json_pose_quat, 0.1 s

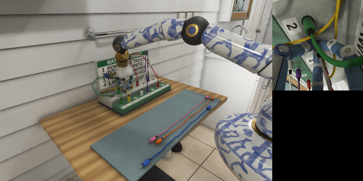R 690 208 72, 21 -17 -96, 81 -51 27, 7, tips 0 -12 145, 9 6 146, -10 6 146. Base. Camera -53 631 446, 76 -50 -42, -56 -83 -1
{"arm": {"position": [0.690, 0.208, 0.072], "rotation": [0.126, 0.869, 0.476, 0.052], "gripper": 0.007, "thumb": [0.000, -0.012, 0.145], "index": [0.009, 0.006, 0.146], "middle": [-0.010, 0.006, 0.146]}, "base": [0.000, 0.000, 0.000]}

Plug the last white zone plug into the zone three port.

{"arm": {"position": [0.691, 0.208, 0.071], "rotation": [0.125, 0.869, 0.477, 0.048], "gripper": 0.017, "thumb": [0.000, 0.008, 0.133], "index": [-0.018, -0.011, 0.124], "middle": [0.017, -0.010, 0.124]}}
